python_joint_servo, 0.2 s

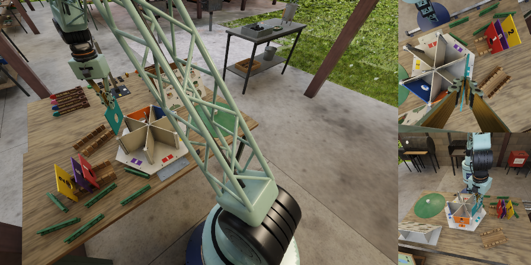R joints -9 39 88 3 55 -142, 848 144 340, -5 3 -100, 50 86 0, 4. Torso joints 160. Base. Camera 43 162 848, 53 -40 -74, -61 -80 0
arm.servo_j([-0.159, 0.678, 1.541, 0.045, 0.966, -2.480])
arm.gripper.move(0.004)
torso.move(0.160)
base.move(0.000, 0.000, 0.000)

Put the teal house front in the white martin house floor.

arm.servo_j([-0.162, 0.681, 1.547, 0.038, 0.951, -2.474])
arm.gripper.move(0.000)
